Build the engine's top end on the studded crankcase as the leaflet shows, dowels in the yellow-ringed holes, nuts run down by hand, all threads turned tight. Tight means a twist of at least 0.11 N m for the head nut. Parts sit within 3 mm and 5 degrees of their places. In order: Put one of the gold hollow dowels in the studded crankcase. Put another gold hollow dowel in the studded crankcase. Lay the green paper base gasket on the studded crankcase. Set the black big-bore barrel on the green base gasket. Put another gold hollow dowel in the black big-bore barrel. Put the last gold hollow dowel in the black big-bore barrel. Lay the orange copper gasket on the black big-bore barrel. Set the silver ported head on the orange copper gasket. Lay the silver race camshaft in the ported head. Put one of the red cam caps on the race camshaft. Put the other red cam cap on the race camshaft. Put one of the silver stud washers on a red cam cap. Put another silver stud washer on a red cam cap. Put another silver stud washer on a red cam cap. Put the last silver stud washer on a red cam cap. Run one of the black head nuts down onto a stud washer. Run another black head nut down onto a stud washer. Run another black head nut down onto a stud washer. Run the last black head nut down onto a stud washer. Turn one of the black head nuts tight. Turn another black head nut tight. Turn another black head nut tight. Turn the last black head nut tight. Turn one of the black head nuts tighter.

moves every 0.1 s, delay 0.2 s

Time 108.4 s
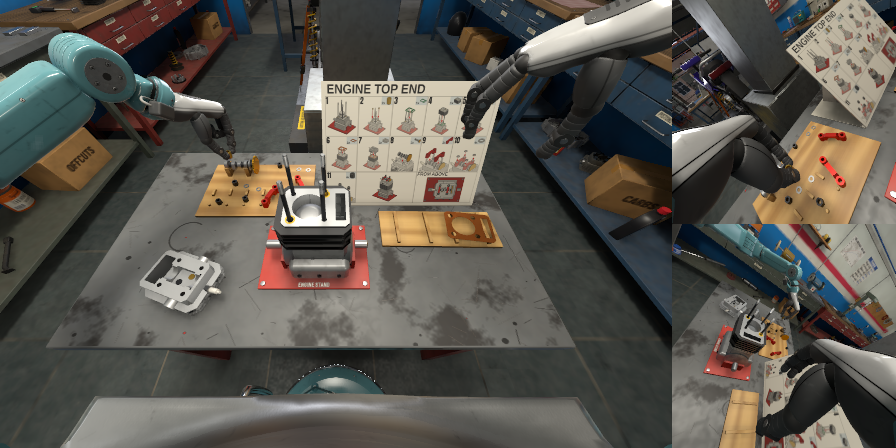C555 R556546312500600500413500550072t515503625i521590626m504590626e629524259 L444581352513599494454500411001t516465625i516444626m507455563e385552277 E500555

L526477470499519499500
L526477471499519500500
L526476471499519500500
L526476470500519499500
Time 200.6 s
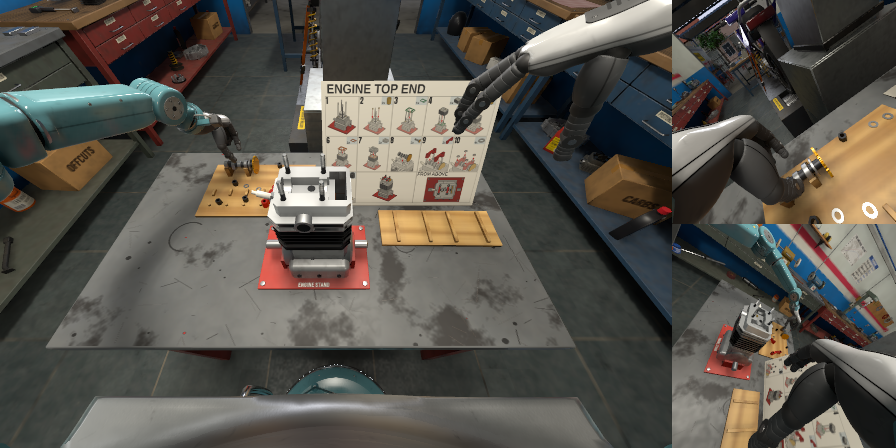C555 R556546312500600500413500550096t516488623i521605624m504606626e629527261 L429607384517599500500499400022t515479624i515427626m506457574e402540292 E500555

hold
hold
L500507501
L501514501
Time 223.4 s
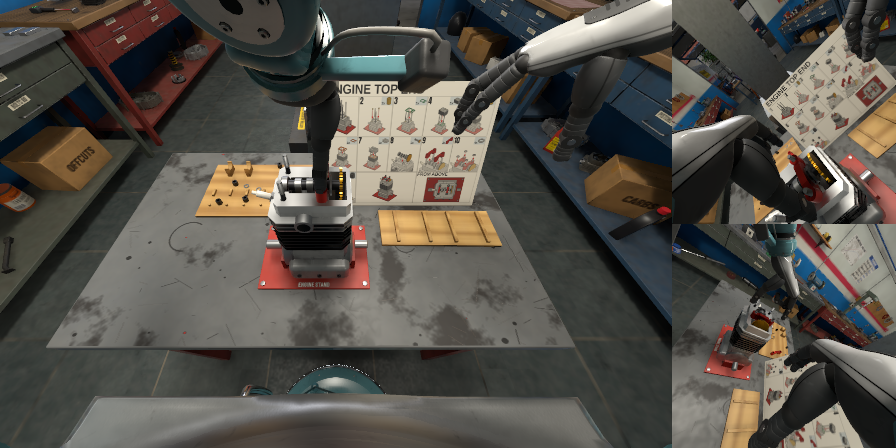C555 R556546312500600500413500550096t516488623i521605624m504606626e629527261 L497553312499600501499501400061t515505624i515401626m506457574e426488279 E500555

Lt500495500i500505500
L500500500t500489500i500510500
Lt500489500i500511500
Lt499489500i500510500
Lt499489500i500510500
Lt500489500i500510500
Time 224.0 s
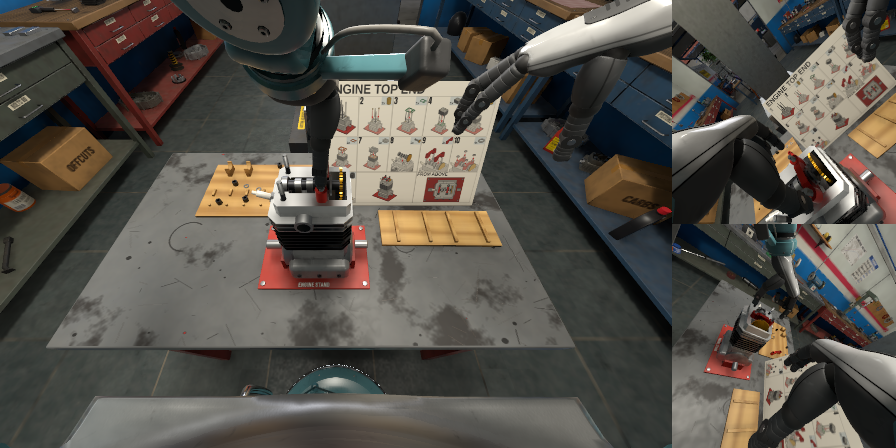C555 R556546312500600500413500550096t516488623i521605624m504606626e629527261 L497553312499600501499501400046t515495625i515411626m506457574e426488279 E500555

Lt500490500i500510500
Lt500491500i500512500
Lt500491500i500512500
Lt500491500i500507500
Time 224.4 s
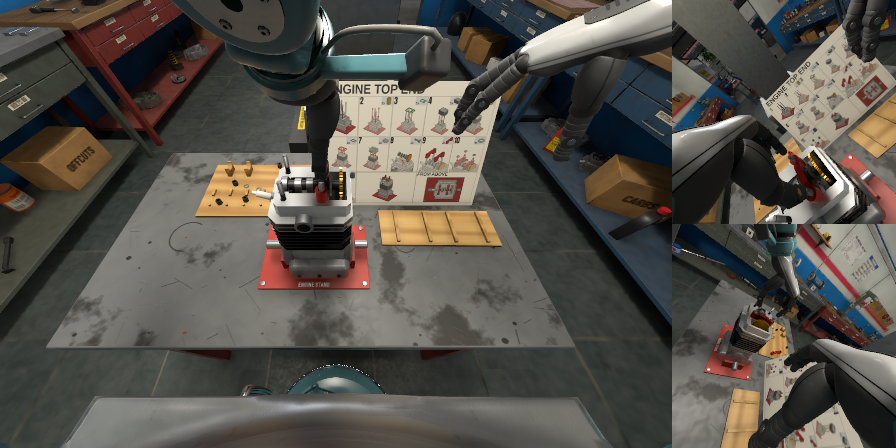C555 R556546312500600500413500550096t516488623i521605624m504606626e629527261 L497553312499600501499501400030t515485625i515422626m506457574e426488279 E500555

Lt501499499i501505499
Lt501494499i501509498m500500499
Lt500497500i500501500m500500501
Lt500495499i500504499m500499500
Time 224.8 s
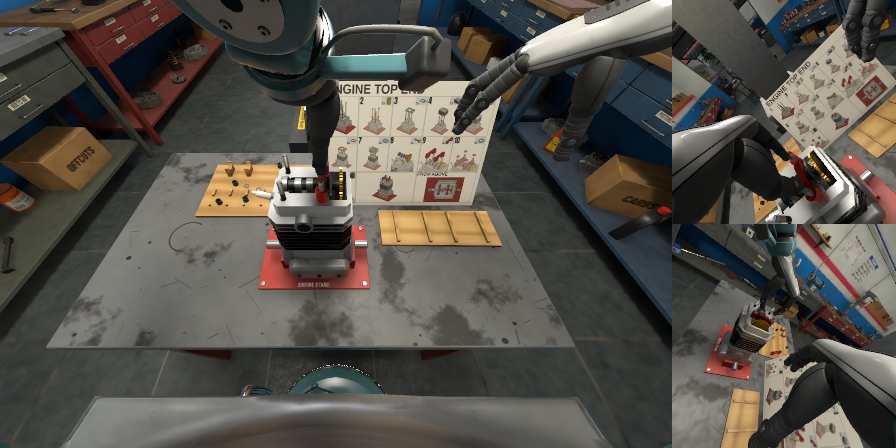C555 R556546312500600500413500550096t516488623i521605624m504606626e629527261 L497553312499600501499501400016t515476624i515433625m506457574e426488279 E500555

Lt500492498i500506498m500500498
Lt500501500i500498500m499500500
L498499507500503500500t500502501m500500501
L493498518500510500500e484508502
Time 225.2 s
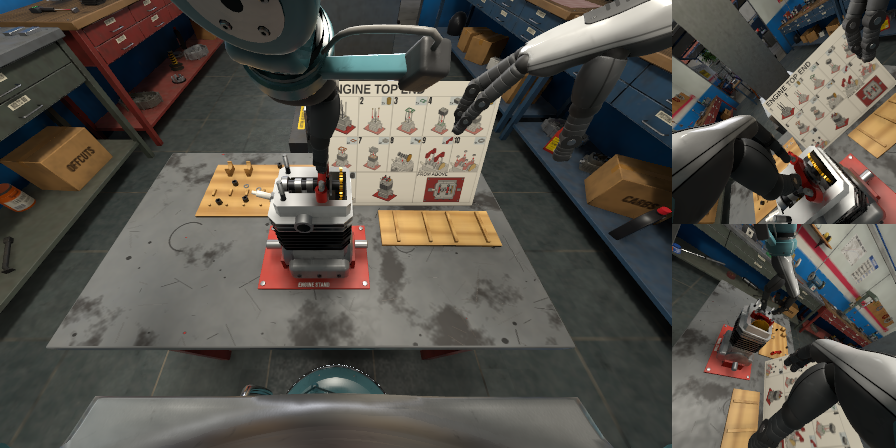C555 R556546312500600500413500550096t516488623i521605624m504606626e629527261 L497553312499600501499501400006t515469623i516440624m507456573e426488279 E500555

L489498526500515500500e476514504
L488497530500518499500e473519506
L489497532500519499500e476520507
L488497532500518500500
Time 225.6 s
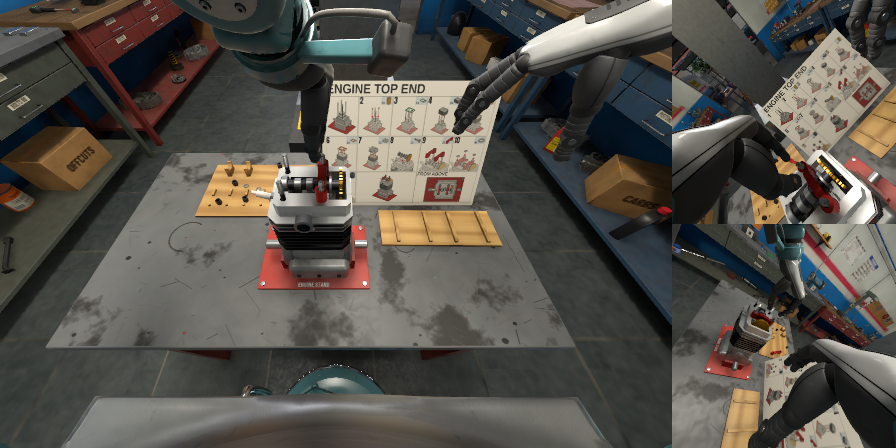C555 R556546312500600500413500550096t516488623i521605624m504606626e629527261 L494552320499600501483501402012t515473624i516434625m507456574e417493281 E500555

L488504531500518500500
L489515531500518500500
L489528529501517500500
L490538526501516500500
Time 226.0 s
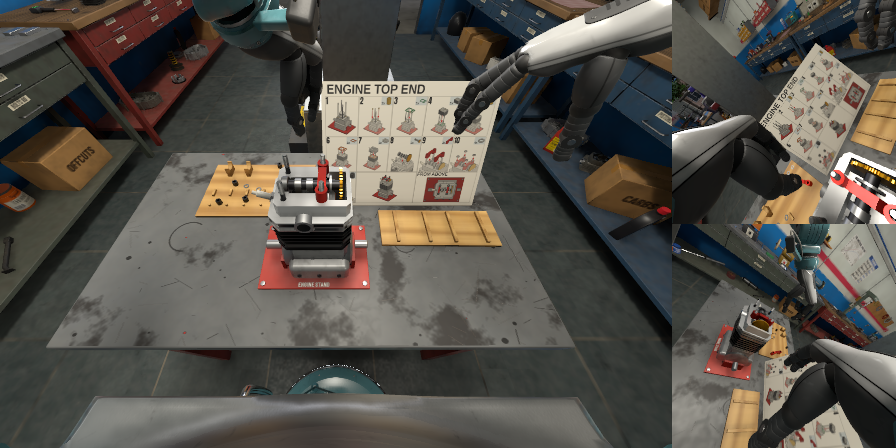C555 R556546312500600500413500550096t516488623i521605624m504606626e629527261 L490552332500600500459500409012t515473624i516434625m507456574e411500284 E500555

L491545524500515500500e493532512
L491547524500514500500e497530512
L491547524500514500500e500532512
L491546524500514500500e501535511
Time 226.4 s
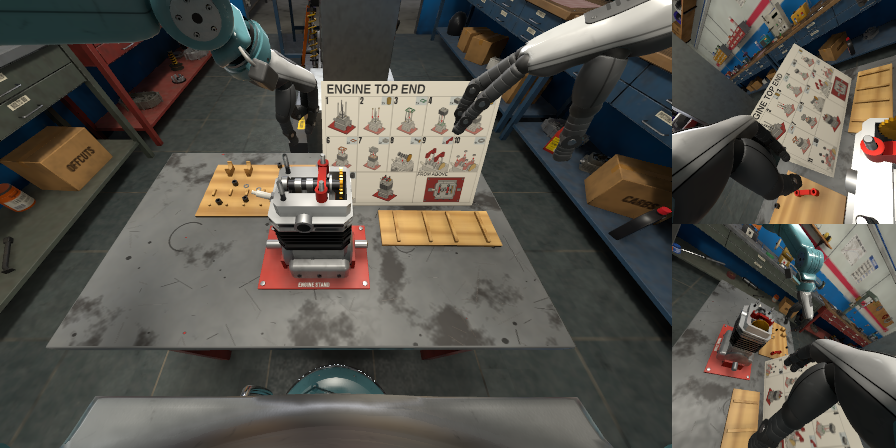C555 R556546312500600500413500550096t516488623i521605624m504606626e629527261 L485568344500600500438500421012t515473624i516434625m507456574e407514289 E500555

L491547524501514500500e504537511
L491547524501514499500e507537510
L491546523500514500500e511540510
L491545524500514500500e516541509
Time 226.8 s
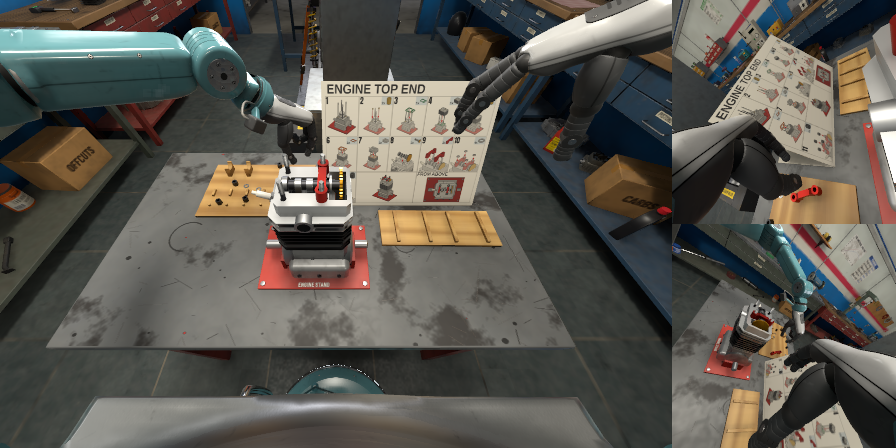C555 R556546312500600500413500550096t516488623i521605624m504606626e629527261 L481591356500600500422500438012t515473624i516434625m507456574e409533295 E500555

L492542521501512500500
L494534517501510500500
L496522512501507500500
L498510506
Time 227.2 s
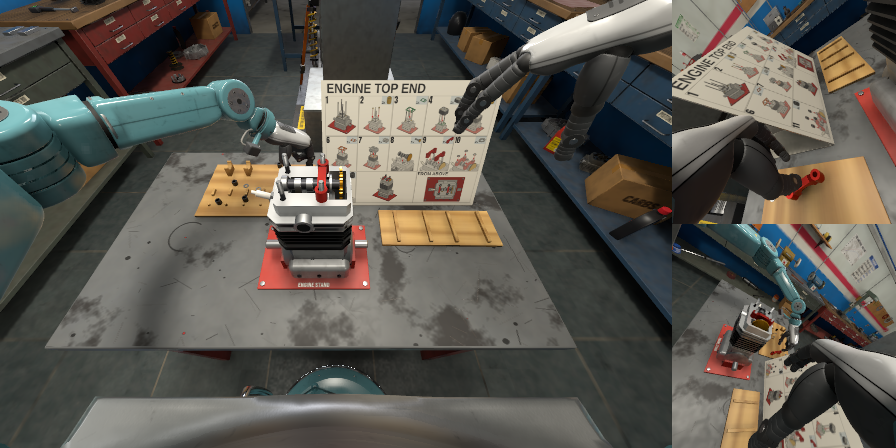C555 R556546312500600500413500550096t516488623i521605624m504606626e629527261 L478607364501600499412500452012t515473624i516434625m507456574e415545298 E500555

L499502501501501501500
hold
hold
hold
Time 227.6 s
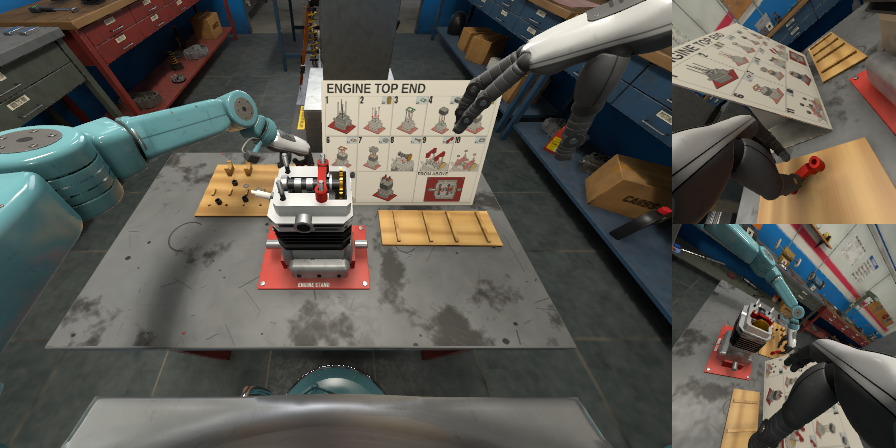C555 R556546312500600500413500550096t516488623i521605624m504606626e629527261 L477613367500600500409500458012t515473624i516434625m507456574e419551299 E500555

L500508500
L499515500
L500517500
L500514500
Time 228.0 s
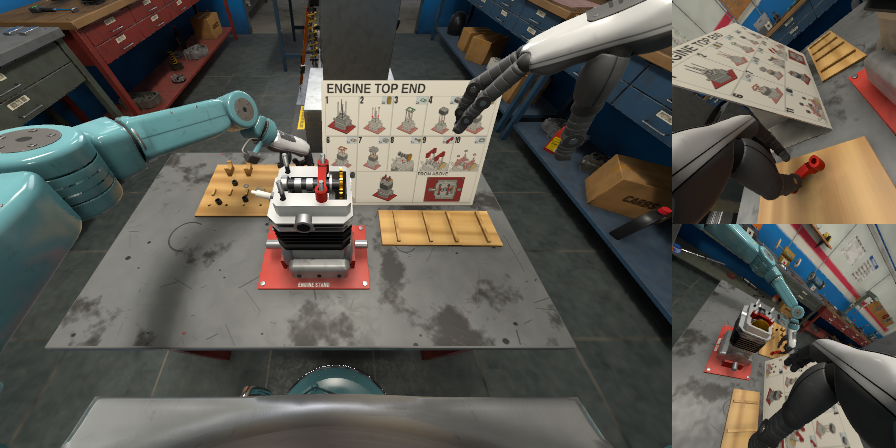C555 R556546312500600500413500550096t516488623i521605624m504606626e629527261 L476614367500600500409500458012t515473624i516434625m507456574e419552299 E500555

L500508500
L500503499
hold
hold
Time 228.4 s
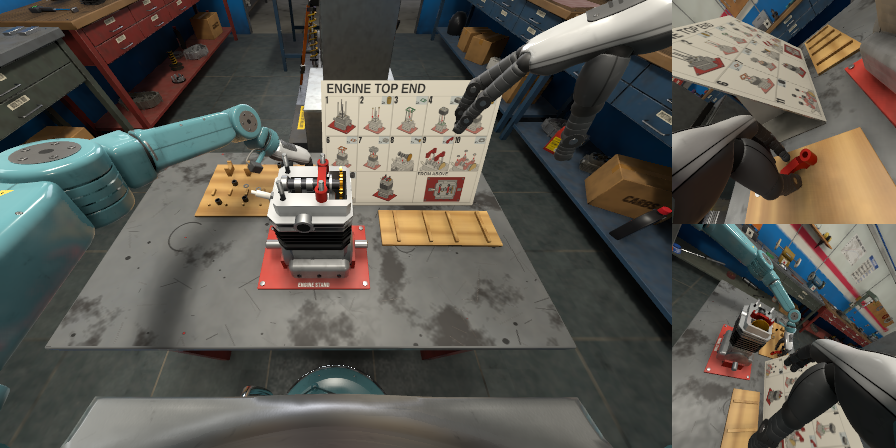C555 R556546312500600500413500550096t516488623i521605624m504606626e629527261 L476620367500600500409500458012t515473624i516434625m507456574e420555299 E500555

hold
Lt500494500i500504500
L500501500
Lt500494500
Lt500495500i500504500
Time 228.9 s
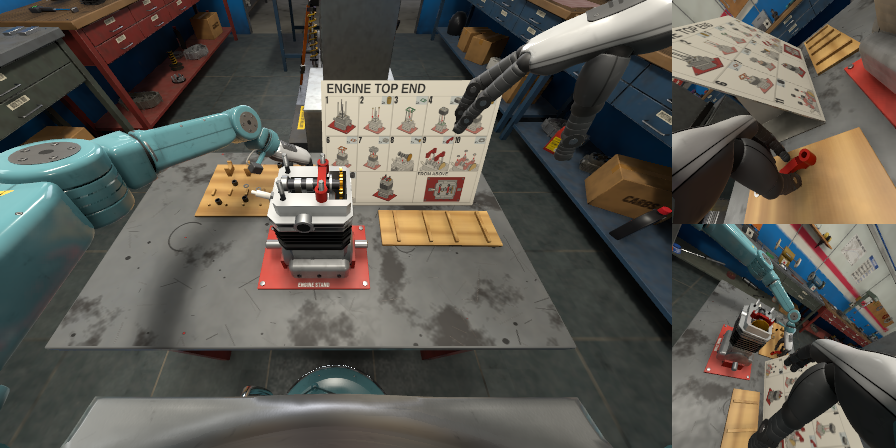C555 R556546312500600500413500550096t516488623i521605624m504606626e629527261 L476620367500600500409500458009t515470625i516435625m507456574e420555299 E500555

Lt500496500i500504500
Lt500495500i500504500
Lt499499500i500504500
Lt500496499i500504499m500500499
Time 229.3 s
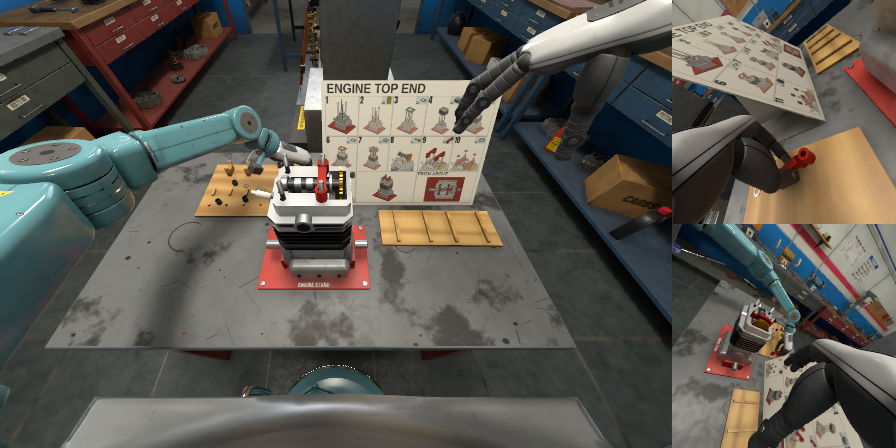C555 R556546312500600500413500550096t516488623i521605624m504606626e629527261 L476620367500600500409500458002t515465625i516440625m507456574e420555299 E500555

Lt501491497i502508497m500500497
Lt501486495i502512495
Lm500500497
Li502512496m500500497
Lt501487496m500500497
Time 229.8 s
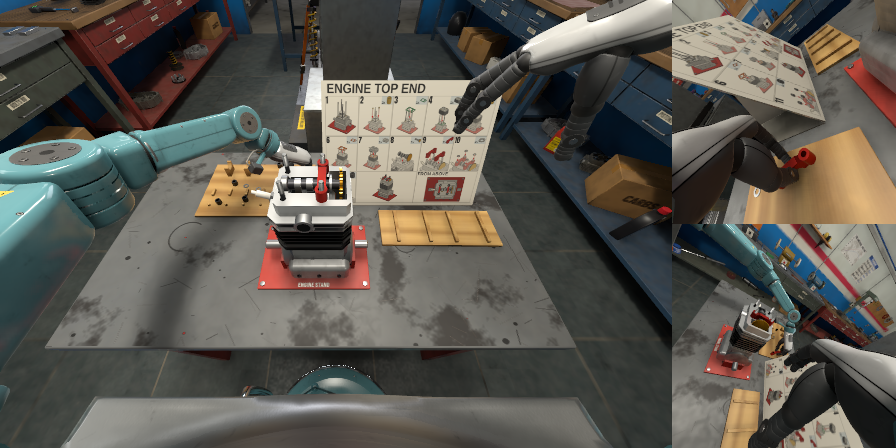C555 R556546312500600500413500550096t516488623i521605624m504606626e629527261 L476620367500600500409500458000t515463624i516441625m507456572e420555299 E500555

Lm500500497
hold
Lm500500497
hold
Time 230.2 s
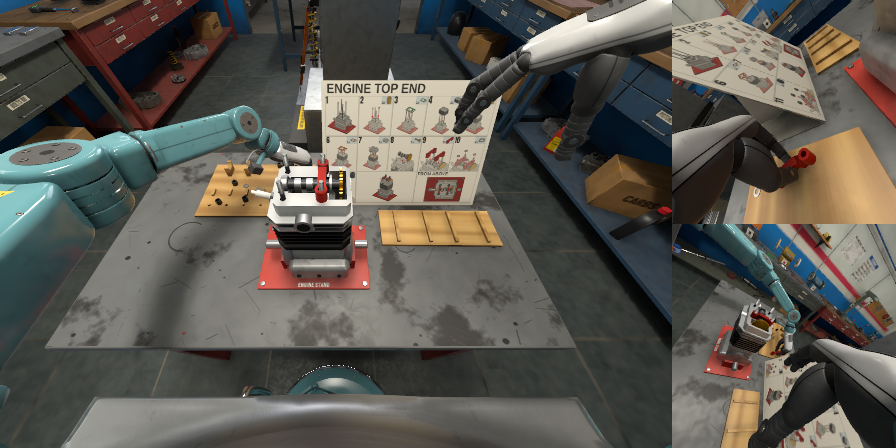C555 R556546312500600500413500550096t516488623i521605624m504606626e629527261 L476620367500600500409500458000t515463624i516441625m507456569e420555299 E500555

hold
L500495500t502488496m500500497
L500488500
L500481498
L500477494499501500500m500499498e491484499
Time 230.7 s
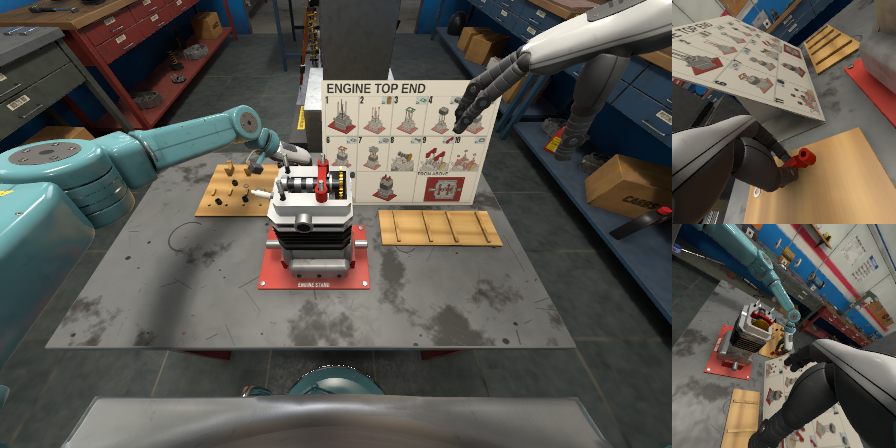C555 R556546312500600500413500550096t516488623i521605624m504606626e629527261 L476619367500600500409500458000t515463624i516441625m507456565e420554299 E500555

L501469488499503500500e486478497
L502461481500505500500e481475495
L503457477500505500500e480475493
L503456476500505500500e482476492
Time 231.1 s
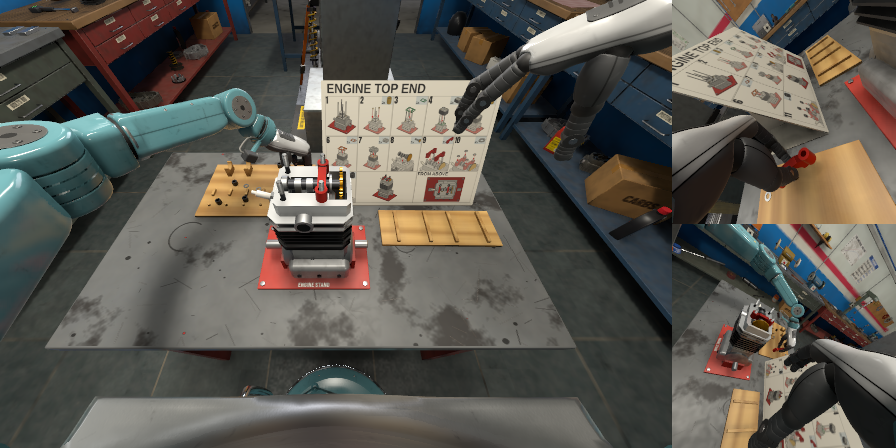C555 R556546312500600500413500550096t516488623i521605624m504606626e629527261 L477609364500600500408500460000t515463624i516441625m507455563e416548298 E500555

L503456477499506499500e485476492
L503455476499506499500
L503455476499505500500
L503455476499505500500
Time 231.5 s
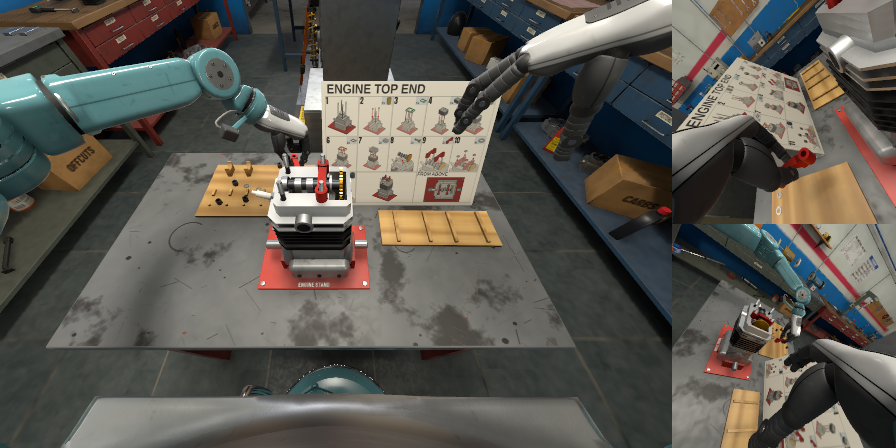C555 R556546312500600500413500550096t516488623i521605624m504606626e629527261 L478588353500600500405501468000t516463624i516441625m507455562e406535294 E500555

L503455477499506500500
L503455477500506500500e495477492
L503455476500505500500
L503456475499505500500
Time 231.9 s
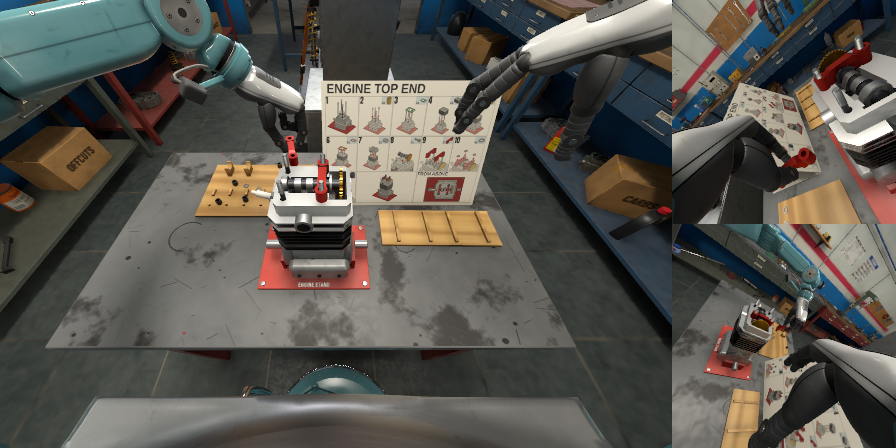C555 R556546312500600500413500550096t516488623i521605624m504606626e629527261 L479571344500600500403500475000t516463624i516441625m507455562e404529292 E500555

L503463471499507500500
L504471465500509500500
L505486460500509500500e491493491
L505500458499509500500e490496491
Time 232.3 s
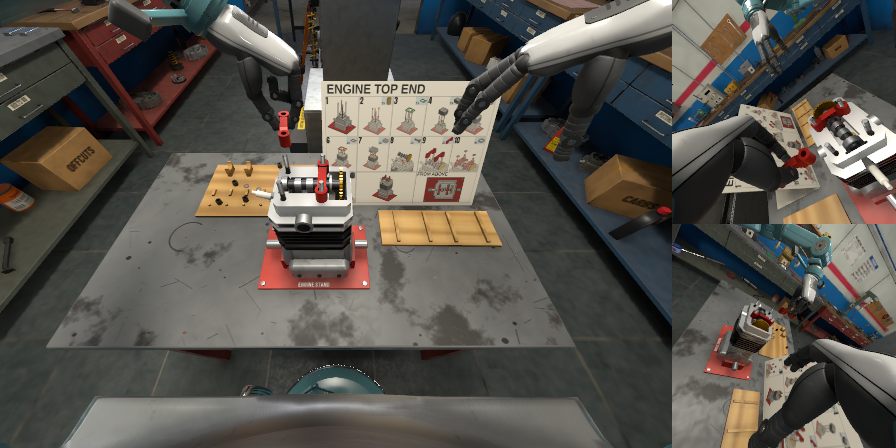C555 R556546312500600500413500550096t516488623i521605624m504606626e629527261 L481552331500600500401500485000t516463624i516441625m507455562e401519287 E500555

L504507465499508500500
L503508475499506500500
L501505486
hold
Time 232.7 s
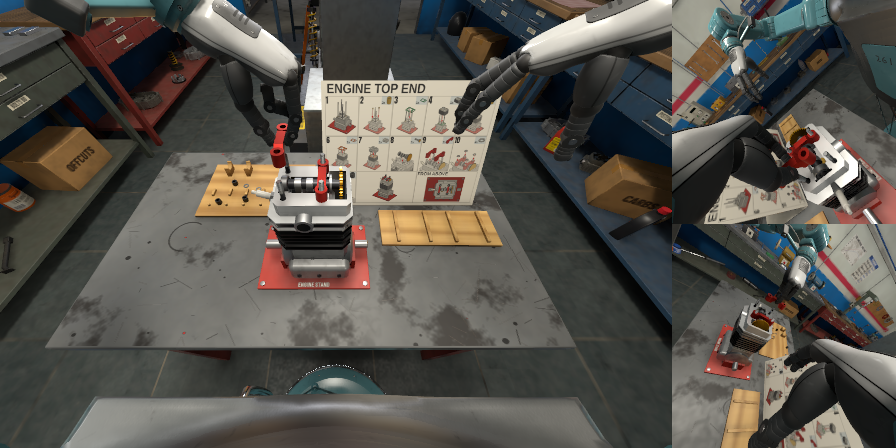C555 R556546312500600500413500550096t516488623i521605624m504606626e629527261 L483551315500600501400500498000t516463624i516441625m507455562e397519284 E500555

hold
L501500501
hold
Lt503488496
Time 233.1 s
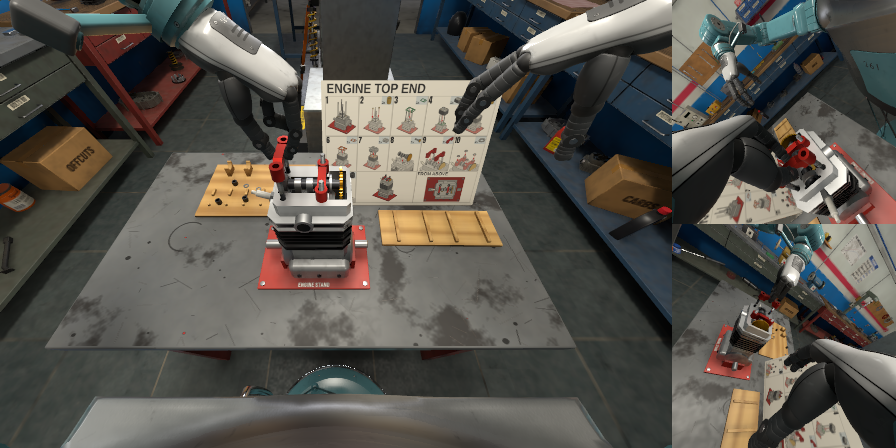C555 R556546312500600500413500550096t516488623i521605624m504606626e629527261 L483552312500600500400500499000t516463624i516441625m507455562e397519284 E500555

hold
hold
L498501499501499499500
L497502499501497498500
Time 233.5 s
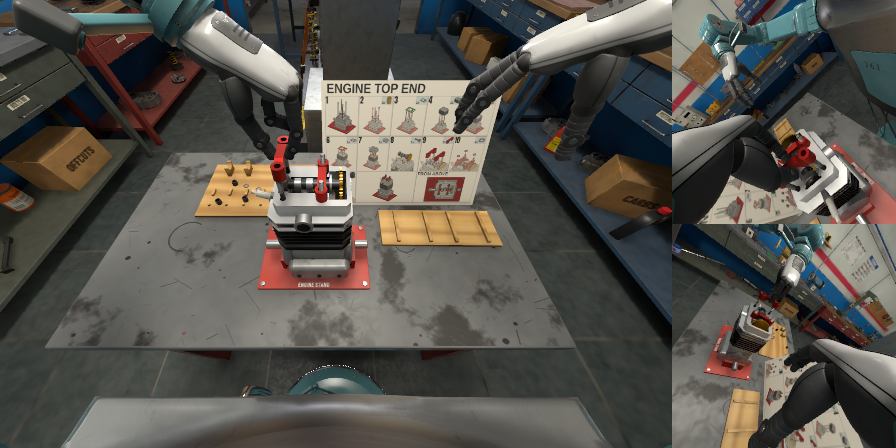C555 R556546312500600500413500550096t516488623i521605624m504606626e629527261 L483552312500600500400500499000t516463624i516441625m507455562e397519284 E500555

L497503499
L499504500
L500505500
L500506500
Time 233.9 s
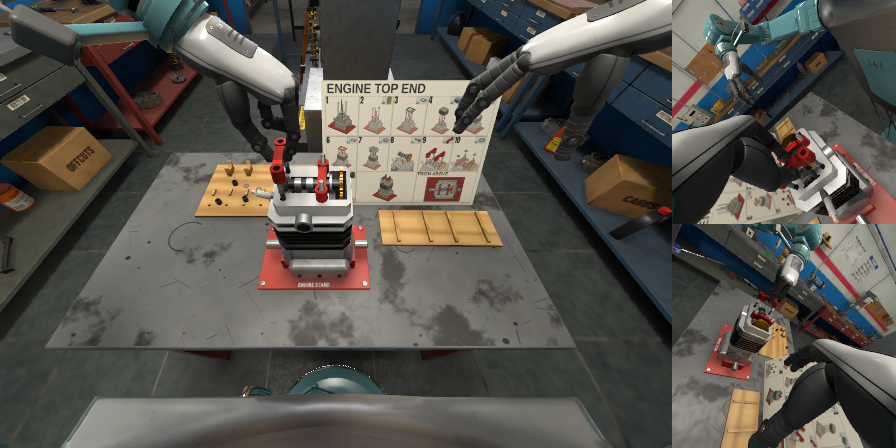C555 R556546312500600500413500550096t516488623i521605624m504606626e629527261 L482553312502600501400502496000t517463624i516441625m507455562e395520283 E500555

L500509500
L500512499
L500513500
L500513500
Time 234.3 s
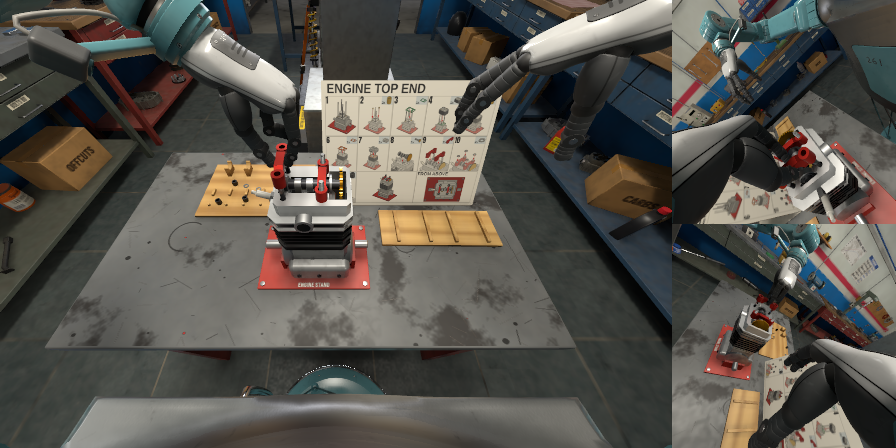C555 R556546312500600500413500550096t516488623i521605624m504606626e629527261 L482556312502600500400502497000t516463624i517441625m507455562e394522283 E500555

L500510500e498502499
L500507500e498498498
Le499499499
hold
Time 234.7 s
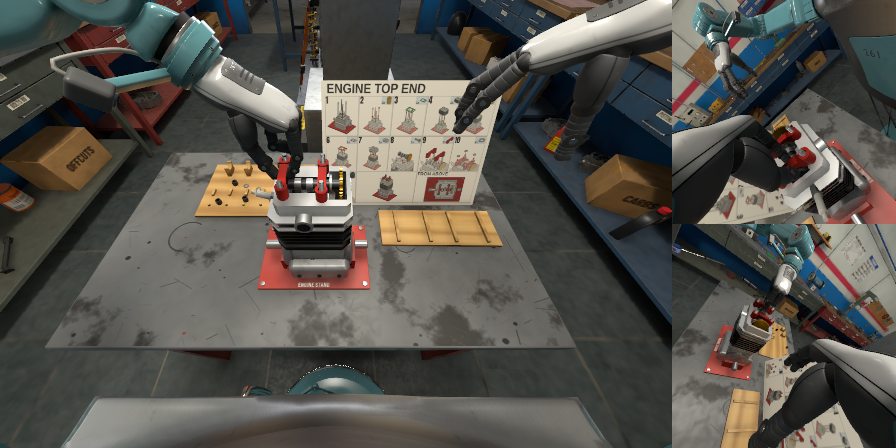C555 R556546312500600500413500550096t516488623i521605624m504606626e629527261 L482561312502600500400502496000t517463624i517441625m507455562e393523283 E500555

hold
hold
L500500500t501491497i501510497
Lt500497499i500503499
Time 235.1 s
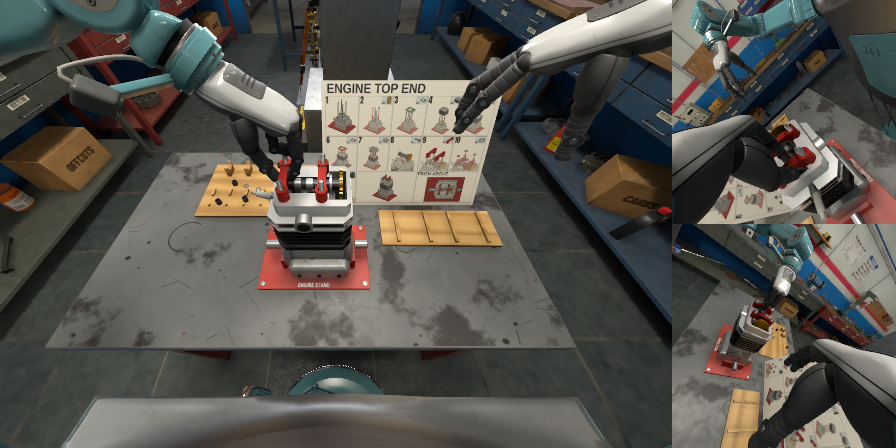C555 R556546312500600500413500550096t516488623i521605624m504606626e629527261 L482562312502600501400502496000t517463624i517441625m507455562e393523283 E500555

Lt500501500i500499500
Lt500501500i500499500
Lt500502500i500498500
Lt500502500i500498500
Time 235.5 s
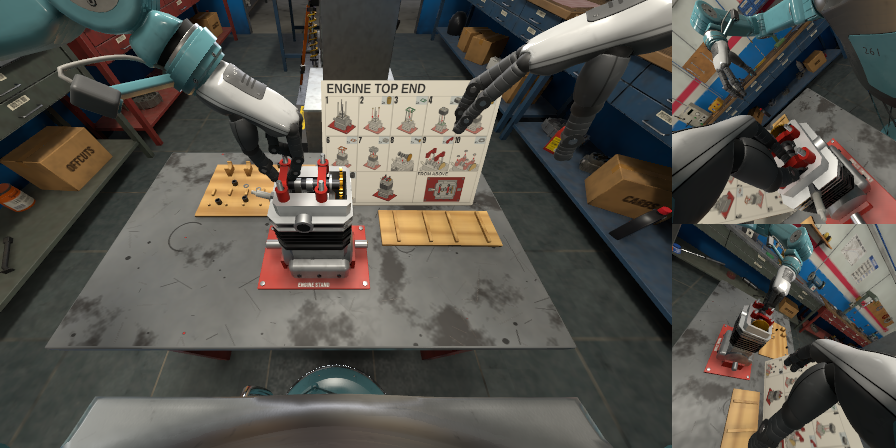C555 R556546312500600500413500550096t516488623i521605624m504606626e629527261 L482562312502600500400502496002t516464625i516440625m507455562e393523283 E500555

Lt500507500i500495500m500500502
Lt500506500i499493500
Li499493500m500501507
Lt499502500i498493500
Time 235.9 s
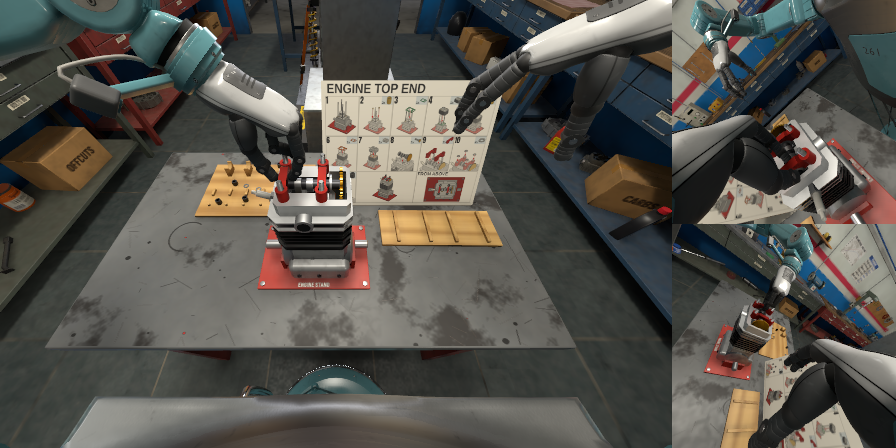C555 R556546312500600500413500550096t516488623i521605624m504606626e629527261 L482562312502600501400502496007t516468625i516438625m507455563e393523283 E500555

Lm499500506
Li499497501m499499504
Lm500500502
Lm500500502
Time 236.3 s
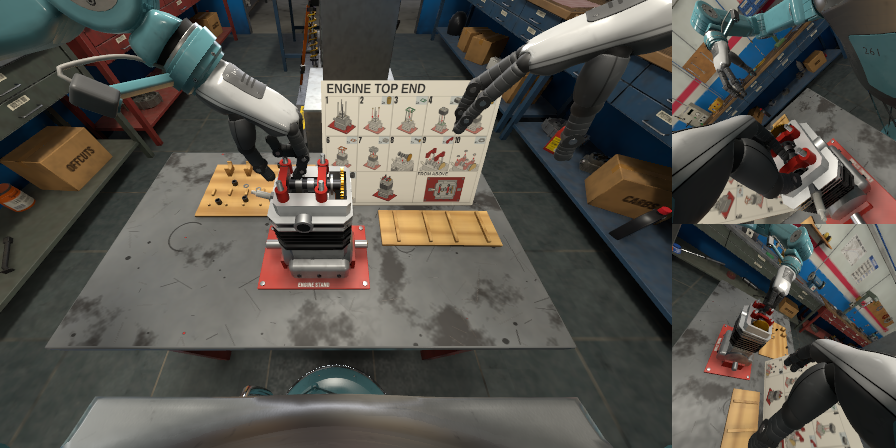C555 R556546312500600500413500550096t516488623i521605624m504606626e629527261 L482561312502600501400502496013t515471625i515431625m506456570e393523283 E500555

L500500500i499500500m500500502
L500495500
L500488500i500501500m500500502
L500481500i501504500
L500478500i501505500
